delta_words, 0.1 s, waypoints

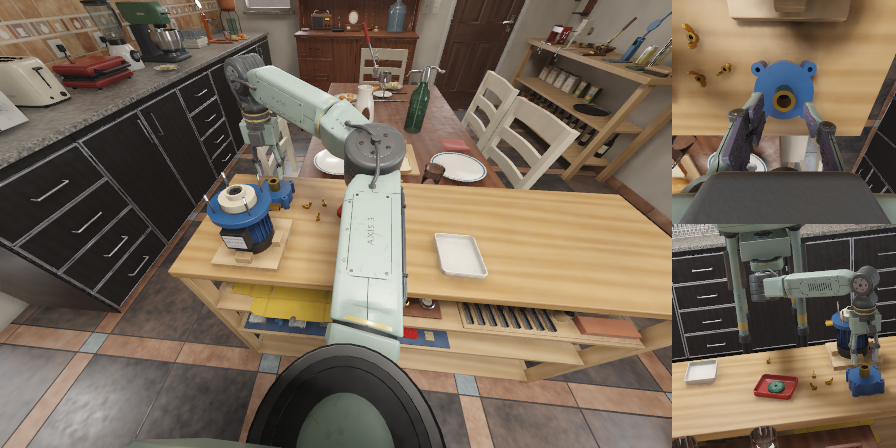R -196 379 577, 0 100 0, -100 0 9, 50. Base. Head 5 47. Camera 490, 0 73 68, 100 0 0

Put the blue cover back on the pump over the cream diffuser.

R left 1 down 25 tipaway 0 B500500500 E502499
